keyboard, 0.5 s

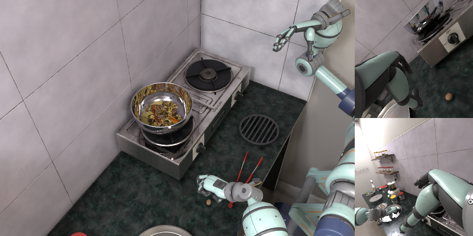R 368 849 1030, -31 61 -73, -94 -31 14, 96, tips 15 -12 123, 21 106 124, 4 106 125, -13 107 122. L 67 1243 730, -32 94 12, 75 33 -57, 27, tips 16 -18 107, 16 -76 108, 6 -44 74, -10 -41 66. Camera 1382, -2 75 66, 100 3 0

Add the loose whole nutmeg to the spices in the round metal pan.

L> d10 f80 w22 k8 q8 l11
